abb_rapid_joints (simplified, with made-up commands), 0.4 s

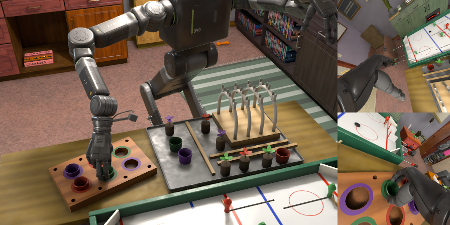R joints 60 85 -77 81 61 -42 50, 442 -642 47, 0 0 -100, 80 -60 0, 43, tips 15 17 124, 24 74 125, 6 75 125, -10 43 56, -22 42 51. L joints 100 10 -48 66 47 -106 38, 599 81 426, 0 0 -100, -100 0 0, 96, tips 15 12 123, 21 -106 124, 4 -106 125, -13 -107 122, -28 -104 102. Torso joints 286. Base. Camera 1406 -931 979, -71 40 -58, 50 87 -2
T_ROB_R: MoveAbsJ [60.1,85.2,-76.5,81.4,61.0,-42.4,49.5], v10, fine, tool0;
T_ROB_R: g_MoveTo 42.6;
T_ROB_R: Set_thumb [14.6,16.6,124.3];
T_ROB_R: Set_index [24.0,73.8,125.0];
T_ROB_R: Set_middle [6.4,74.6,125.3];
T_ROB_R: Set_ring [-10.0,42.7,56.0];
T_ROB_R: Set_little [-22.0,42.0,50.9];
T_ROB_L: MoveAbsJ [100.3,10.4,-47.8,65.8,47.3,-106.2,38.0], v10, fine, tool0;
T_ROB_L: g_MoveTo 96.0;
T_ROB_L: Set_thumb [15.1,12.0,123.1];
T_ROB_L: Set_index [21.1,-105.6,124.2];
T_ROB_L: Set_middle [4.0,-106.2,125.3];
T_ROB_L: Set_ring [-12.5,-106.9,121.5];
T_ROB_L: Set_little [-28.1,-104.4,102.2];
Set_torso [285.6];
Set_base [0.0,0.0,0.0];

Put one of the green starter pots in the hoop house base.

T_ROB_R: MoveAbsJ [60.0,85.1,-76.6,81.3,60.9,-42.4,49.7], v10, fine, tool0;
T_ROB_R: g_MoveTo 47.1;
T_ROB_R: Set_thumb [14.3,13.8,124.6];
T_ROB_R: Set_index [23.9,76.8,125.2];
T_ROB_R: Set_middle [6.4,77.7,125.7];
T_ROB_R: Set_ring [-10.2,43.0,55.9];
T_ROB_R: Set_little [-21.4,41.6,51.1];
Set_base [0.1,0.0,0.0];
